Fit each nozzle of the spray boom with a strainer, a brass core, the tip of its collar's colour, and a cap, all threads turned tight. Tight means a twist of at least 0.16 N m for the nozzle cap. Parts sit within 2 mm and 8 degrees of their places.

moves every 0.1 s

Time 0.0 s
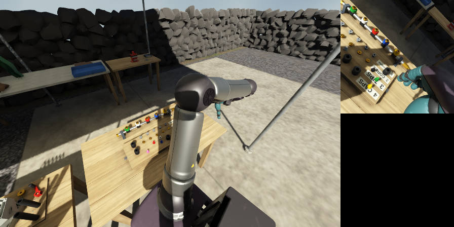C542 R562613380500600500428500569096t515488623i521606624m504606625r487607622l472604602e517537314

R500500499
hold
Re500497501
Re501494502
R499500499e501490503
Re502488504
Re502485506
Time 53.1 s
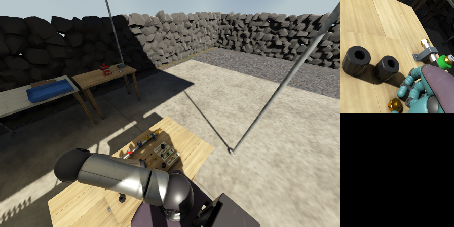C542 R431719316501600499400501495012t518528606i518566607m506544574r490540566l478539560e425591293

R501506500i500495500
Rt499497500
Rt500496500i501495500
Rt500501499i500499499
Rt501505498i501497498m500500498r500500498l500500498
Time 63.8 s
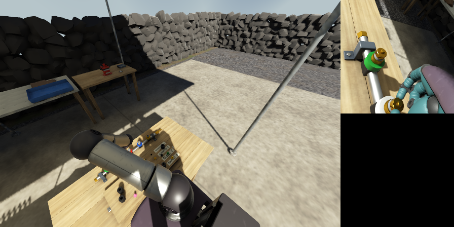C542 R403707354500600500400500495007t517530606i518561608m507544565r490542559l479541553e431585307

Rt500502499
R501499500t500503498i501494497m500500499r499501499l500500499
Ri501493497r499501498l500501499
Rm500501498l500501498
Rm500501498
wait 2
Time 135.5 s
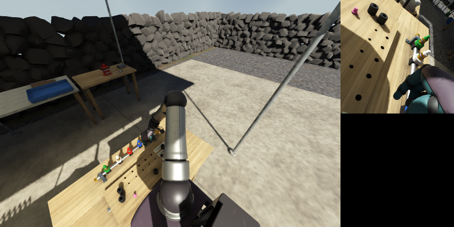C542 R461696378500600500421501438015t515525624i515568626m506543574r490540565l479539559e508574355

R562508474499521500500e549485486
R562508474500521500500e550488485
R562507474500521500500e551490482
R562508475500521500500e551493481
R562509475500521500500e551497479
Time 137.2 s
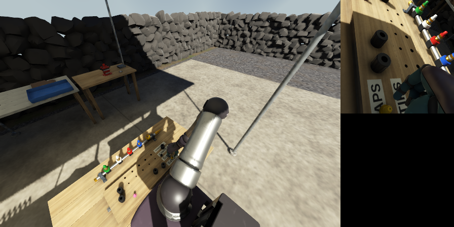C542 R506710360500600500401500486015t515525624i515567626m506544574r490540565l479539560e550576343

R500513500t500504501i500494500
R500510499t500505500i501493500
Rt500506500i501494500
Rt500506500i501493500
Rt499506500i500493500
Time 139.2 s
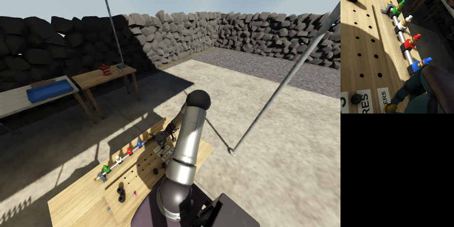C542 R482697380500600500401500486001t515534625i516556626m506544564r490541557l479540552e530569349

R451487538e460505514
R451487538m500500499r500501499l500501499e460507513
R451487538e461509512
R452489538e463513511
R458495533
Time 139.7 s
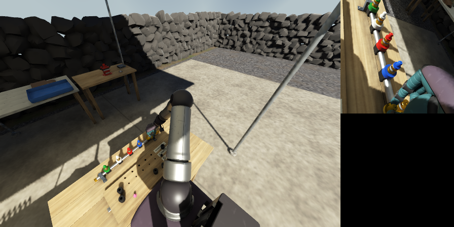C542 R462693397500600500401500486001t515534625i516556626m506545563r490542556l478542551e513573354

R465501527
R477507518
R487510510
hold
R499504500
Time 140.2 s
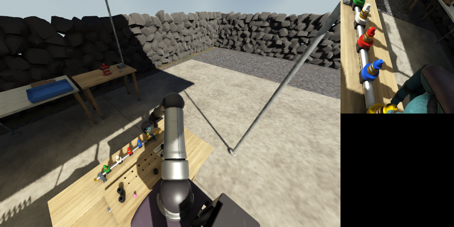C542 R452695404500600500401500486001t515534625i516556626m506545563r490542556l478542551e506579358

hold
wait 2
R500500499
R499501499
R499503499
R499505499
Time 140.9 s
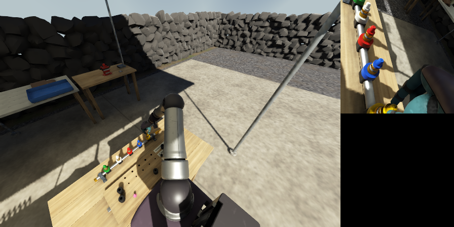C542 R451696405500600500401500486001t515534625i516556626m506545563r490542556l478542551e506580358

R500506499
R501506499
R501505499
R501503499
hold
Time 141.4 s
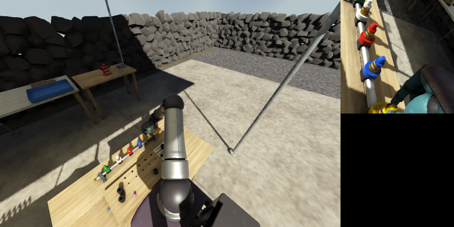C542 R451698405500600500401500486001t515534625i516556626m506545563r490542556l478542551e506582359

hold
Rt501511497i502488496r500501500
R500500499t501505499i501495499
Rt500499500i500501500r500499500
Rt500497500i500503500r500499500
R500497499t500496500i499505500
R500494499t500489499i499514499m500499504r500499504l500499503
R500488499t500492499i499511499
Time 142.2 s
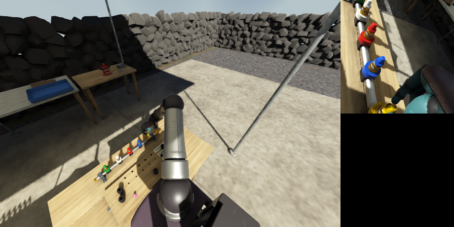C542 R451697405500600500401500486009t515528625i515562626m506545563r490542557l478542551e506581359

R501485498t500496499m500499508r500499507l501498506
R501484498t500501500i500501500l500499504
R501485499r500499504l500500503
R500489499m500500502r500500502l500500502
Rm500500502r500500502
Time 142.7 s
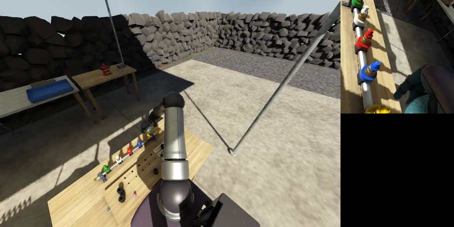C542 R451692405500600500401500486016t515525624i515569626m506543571r490540564l478540557e506577357

Rm500500502r500500502
Rm500500502l500500501
Rm500500502
hold
Rt500499500i500502500
Rt500492502i501511502m499501512
Rt500478502i501523502m498512533
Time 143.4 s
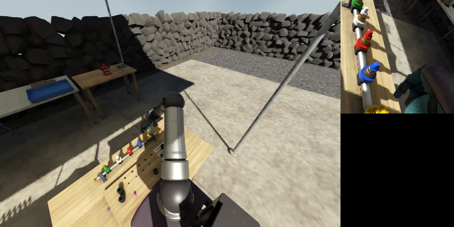C542 R451691405500600500401500486023t515521625i516575627m506543581r490540566l478540559e506577357

Rt500469499i506530499m498539547l501499501
Rt500471497i506523497m498559538
Ri507515497m502546519
Rm502527502
Rm502512499
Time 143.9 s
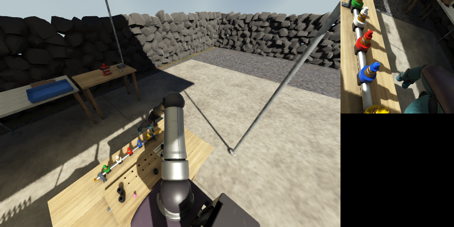C542 R451691405500600500401500486096t515488623i524605624m506601625r490540566l479539560e506577357

hold
Rt500503501i500496501m500495500
R504500497500499500500t500511501i500486501m500487500
R508501494500497500500i500486500m500487500
R514502490500494500500t500513500i500489499m500487500
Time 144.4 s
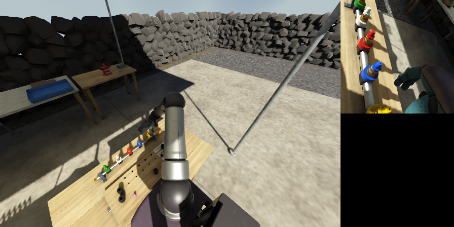C542 R453692404500600500401500484078t515498624i524591625m506593625r490540566l479539560e507577357

R519503487500492500500t500511500i500489500m500488501
R523503485500490500500t500513500i500488500m500488500
R525504483500490500500t500512500i500493500m500495500
R527505482500490500500t500504500i500495500m500495500
R527505481500490500500t500503500
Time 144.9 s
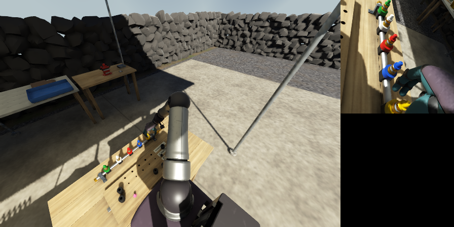C542 R463694397500600500404500471052t515513624i524580625m506580625r490540566l479539560e512576356

R528505481500490500500m500499500e511498498
R528505481500489500500t501506500i500496500m500497500r500500498l500500498
R528505481500490500500t500501500i500499500m500499500r499500500l500501500
R527505482500490500500t500505500i500497500m500497500r500500499l500500499
R527506482500490500500t500499500i500501500m500501500r500500501l500500501
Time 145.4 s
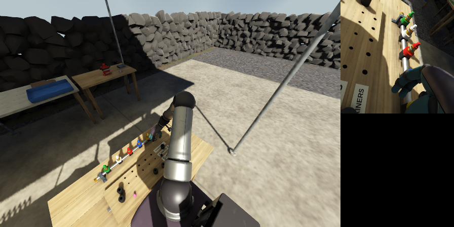C542 R474696390500600500410500457044t515517624i524576625m506577625r490540565l479539559e518575355

R527508482500489500500
R526511483500489500500i500502500
R524515484499490500500
R519517487500491500500
R514518490500493499500
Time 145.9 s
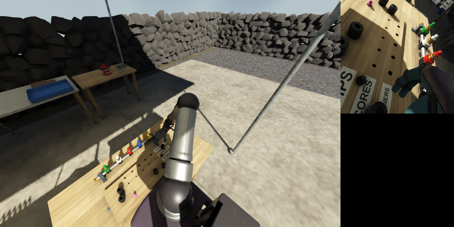C542 R484702384500600500417500444048t515515624i524578625m506578625r490540566l479539560e523578355

R507515494
R503512497500498500500
R501507498
hold
hold
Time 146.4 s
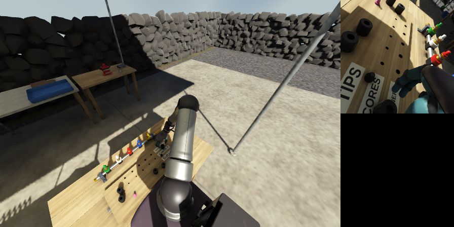C542 R486706383500600500419500442048t515515624i524578625m506578625r490540566l479539560e523581357

hold
R500499499
hold
R500502499t500505500i500495500m500495500
R501508499
R501514499t500505500i500495500m500495500
R501513499t500505500i500495500m500495500
R500509499t500504500i500495500m500495500
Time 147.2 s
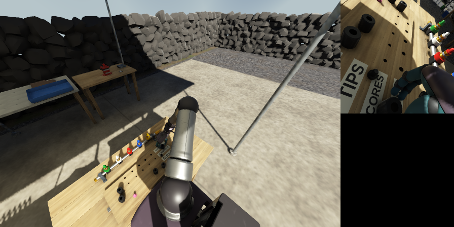C542 R486710383500600500419500442035t515521625i524571625m506572625r490540566l479539560e524584358

R500504499t500504500i500495500m500495500
Rt500504500i500495500m500495500
Rt500505500i500495500m500495500
R500498499t499500500i500498500m501500500
R500493499t500507498i500498499m500498498
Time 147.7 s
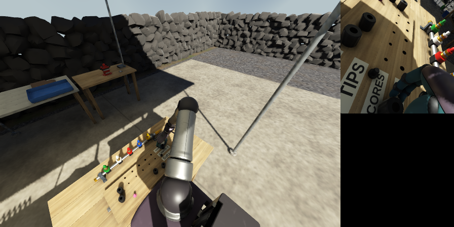C542 R486711383500600500419500442029t515523625i524566626m506568626r490540566l479539560e524585359

R500487499500498500500t501514496i499496498m500495497r500500497l500500498
R498480500500493500500t502519495i499493498m499491497l501500497
R493475503500487500500i499492498r500500497
R485470508500479500500t502516496r500500497l501501497e474488499
R475467514500474500500r500500497e466493502
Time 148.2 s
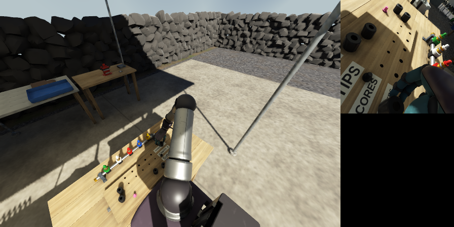C542 R483701385499600500430500429026t515526624i524566625m506567625r490540562l479540556e520581357

R465468520500470499500r500500497l500500498
R458471524500469499500r500500497l500500498
R455473527500469500500
R454475527500470500500t501516496r500501497l500501498
R453477528500470500500
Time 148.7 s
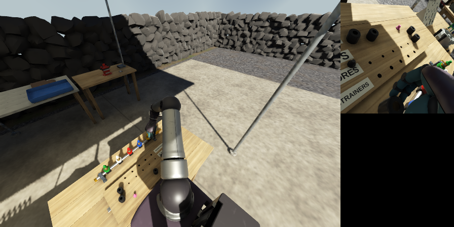C542 R465690396500600500468500405026t515526624i524566625m506567625r491540558l479540553e503585360

R455484526500471500500
R463497522500476500500r499501499l500501499
R474509515501482500500
R486515508
R494514503r500502499l500501499
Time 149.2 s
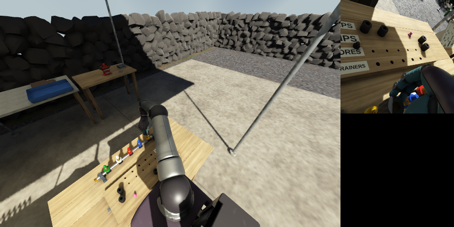C542 R453691404500600500497500400026t515526624i524566625m506567625r490541557l478541552e487600362

hold
hold
R500501499
R500500499
hold
hold
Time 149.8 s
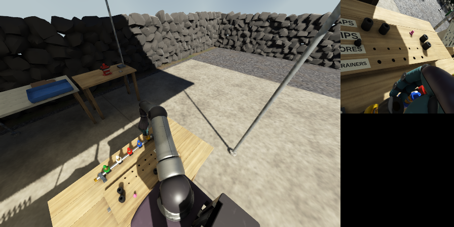C542 R452692404500600500497500400026t515526624i524566625m506567625r490543556l478542551e486602362

R501500499
R502502500
R502504500
R501505500
R500506499
R500506499
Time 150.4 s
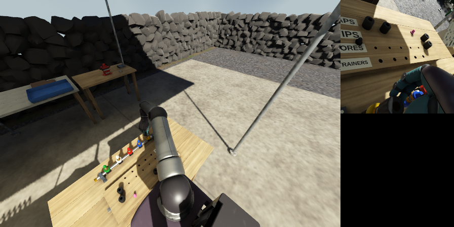C542 R452694405500600500497500400026t515526624i524566625m506567625r490543556l478542551e486604362

R501506499
R501506499
R501507499
R500507498
R500507499
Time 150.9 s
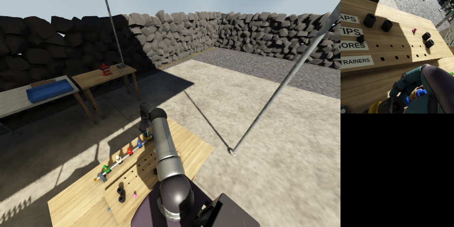C542 R452697405500600500497500400026t515526624i524566625m506567625r490543556l478542551e485606363

R500506499
R501506499
R501506499
R500506499
hold
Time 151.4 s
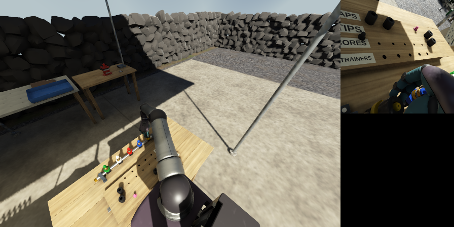C542 R452700405500600500497500400026t515526624i524566625m506567625r490543556l478542551e485609363

hold
hold
Rt502520494i498490497m501491496
R501502499t503528490i497485495m500486494
R501502499500503500500t503529489
R501502499500508500500t503530489i498484495
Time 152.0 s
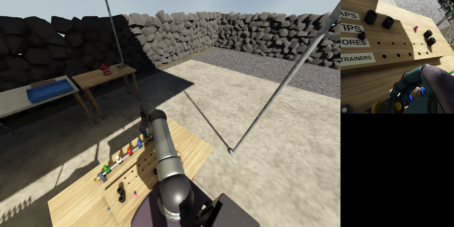C542 R452700405500600500495500400025t515526624i523566625m506567624r490543556l478542551e485609363

R500502498500518500500m500486495
R500502498500529500500
R500502498500544500500
R500502498500557500500
R500502498500565500500
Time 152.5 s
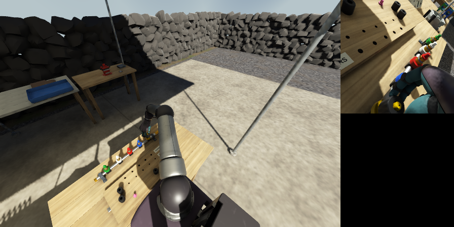C542 R452701405500600501443501418024t515526624i525565625m506567625r490543556l478542551e495602364

R500502498500569500500e541456493
R500502499500570501500
R500502499500570501500
R500502499500570501500
R500502499500570500500
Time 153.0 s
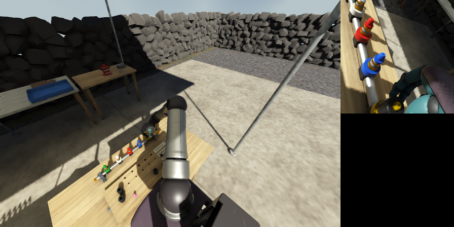C542 R451701405500600500400500504025t515525624i524565625m506566624r490543556l478542551e510584360

R500502499500570500500
R500502499499569500500
R501502498499569500500e533515502
R501502498499569500500
R501502498500569499500t506532489i497488496m499488496
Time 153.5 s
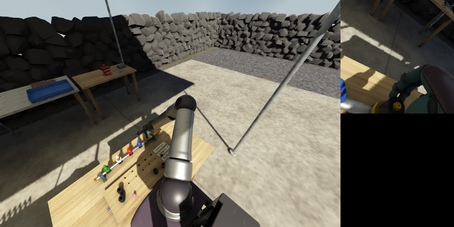C542 R451701405500600500450500587024t514525624i524564625m506565624r490543556l478542551e521582358

R501502499500570499500e482526513
R501502499500570499500
R501502498500570500500
R501502498500569499500e454526510
R500502498500569499500
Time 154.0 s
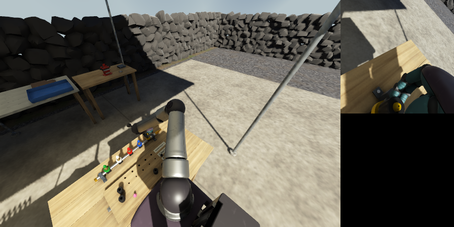C542 R452701406499600500547500588025t515525624i523564625m505565625r490543556l478542551e509591363

R500502498500569499500
R500502498500569499500
R500502498500569499500
R500502498500570500500e471542503
R500502498499570500500
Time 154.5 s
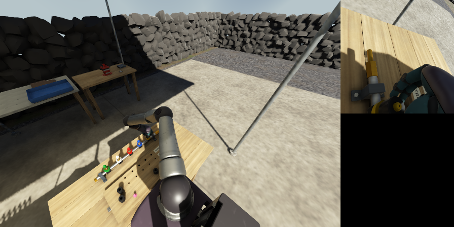C542 R452701406500600501600500507025t514526624i523565625m505566625r490543556l478542551e494605365

R500502498499569500500
R501503498499569500500i498485495m500486494
R501502498500569500500
R501502498500569500500
R501502499500569500500
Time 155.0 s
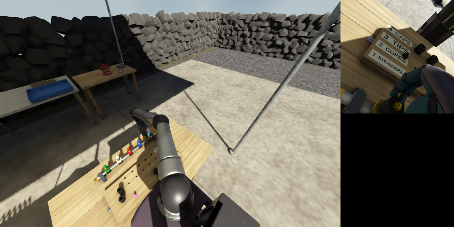C542 R452701405500600501560500420024t516526624i523566625m505566625r490543556l478542551e489620364

R501502499500570501500
R501502499500570501500
R501502499499570501500
R500502499499568501500
R500502499499558501500
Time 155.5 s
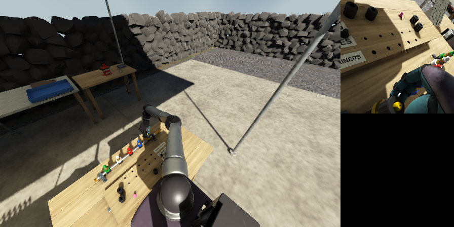C542 R452701405500600501465501406024t516526624i523566625m505566625r490543556l478542551e507623366

R500502499499546501500
R500502499499529500500
hold
hold
Rt503530489m501487495
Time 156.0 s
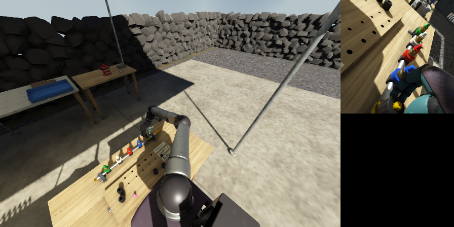C542 R452701405500600499437500423024t516526624i523566625m505566625r490543556l478542551e520622365

hold
hold
R501501499501496500500t501516496i499492498m500493498
R501501499501490500500t500501500i499500500m499500500
R501501499501476500500t500498500i500502500m499502500
R500501499500462500500t500496500i500504500m499504500
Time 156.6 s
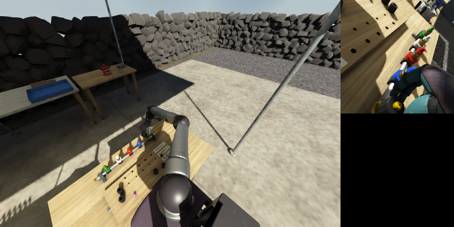C542 R452701405500600500445500416028t517524624i523568625m505568625r490543556l478542551e517622366

R500501499500449500500t499491500i500508500m500508500r500499502l500499501
R500500499500440500500i500509500m501509500r500497503l501498504
R500499498500435500500t499496500i500506500m501505500r500498506l500499503
R500498498500432499500i500501500r500499504l501498505
R500497498500432499500l500500503
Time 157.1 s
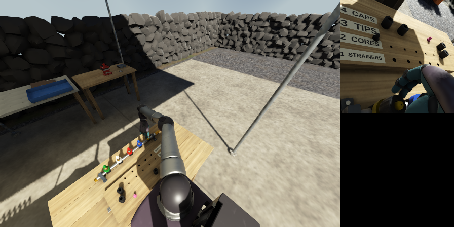C542 R452702405499600500526501404044t515517624i523577625m506576625r490541561l478540555e494624365

R500497498500432499500r500500502l500500503
R500498499500432499500t500501500r500500502l500500502
R500499499500432499500r500500502
R500499499500432499500r500500502
R501499499500432499500r500500502l500500501
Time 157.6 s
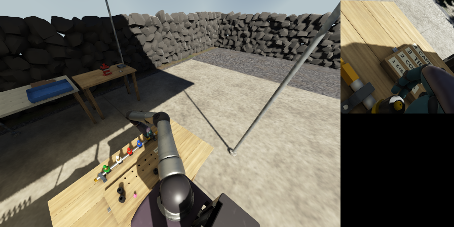C542 R452701405500600500595500470043t515518624i523575625m506576625r490541564l478540558e491613364

R501499499500433500500r500500502
R501499498500433500500
R500499498500433500500l501499501
R500499498500433500500
R500499498500433500500
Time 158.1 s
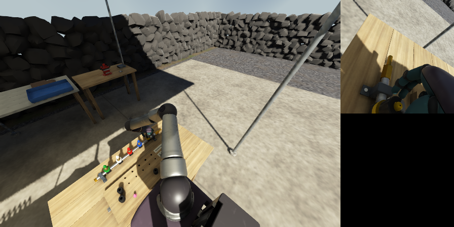C542 R452701405500600500577500564042t516518624i523575625m506576625r490540566l479539560e501598364

R501499498500433500500e542473493
R501499497500433500500
R501499497500433501500
R500499498500433501500e544484490
R501499498500433501500
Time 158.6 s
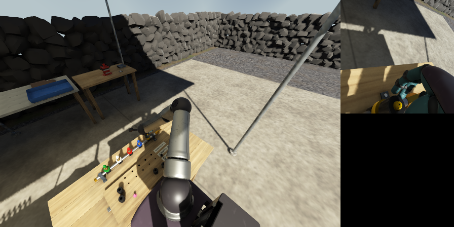C542 R452701405501600499488501599042t516518624i523575625m506576625r490540566l479539560e518587360

R501499499501434501500
R501500500501435501500
R500498501501435502500
R499497501500434501500
R500497501500433501500
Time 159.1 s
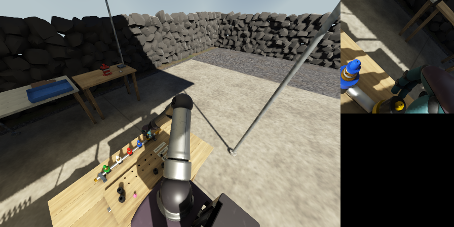C542 R451702405500600501411500546042t516518624i523575625m506576625r490540566l479539560e515580358

R502497500499433500500e470520510
R503499500499433500500
R502499500499433500500
R500499500500433500500
R500499500500433500500
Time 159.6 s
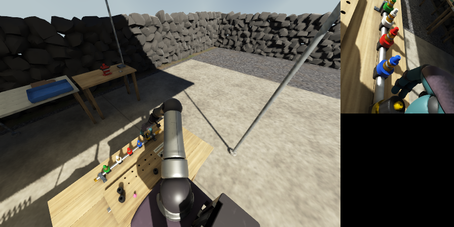C542 R452701404500600500413500450042t516518624i523575625m506576625r490540566l479539560e503591362

R500499500500433500500
R499499500500434499500
R499499500500443499500
R498499499500455499500
R498499499500472500500
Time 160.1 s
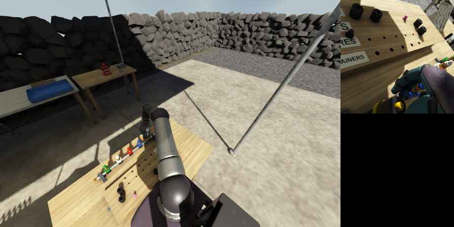C542 R453701405500600500485500401042t516518624i523575625m506576625r490540566l479539560e488607363

R498499499500486500500
hold
hold
hold
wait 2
R500500499t499505500i500495500m500495500
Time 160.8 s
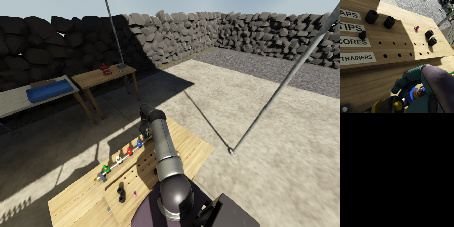C542 R452701405500600500497500400042t516518624i523575625m506576625r490540566l479539560e484609363

hold
R500500499500503500500
R500500499500508500500t500504500i500495500m500495500
R501500499500518500500t500504500
R501500499500529500500t500504500i500495500m500495500e518486502
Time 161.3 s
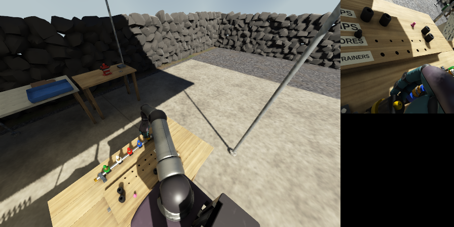C542 R452702405500600500488500401030t515524624i523569625m506569625r490540566l479539560e486609363

R501499499500544500500t500499500i500501500m500495500
R500499499500557500500t501502500i500499500m500499500
R501499499500565501500t502513497i499494498m500496498r500500499l500500499
R501499499500568501500t503526493i499487497m500491496r500500497l500500497
R501498499500569501500t505532488i498484495m499486494l501500497
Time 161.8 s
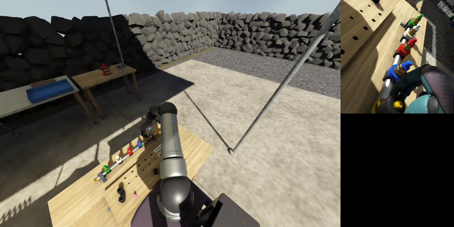C542 R452702405500600500421500439026t513525624i524567625m506567625r490540565l479539559e501595363

R501498498500569500500r500500497e529456486
R500498498500569500500t506531488i498484495m499485494r500500497l501501497
R500498498500568500500
R500498498500568500500r500500497
R500499497500567500500r500500497l500500498
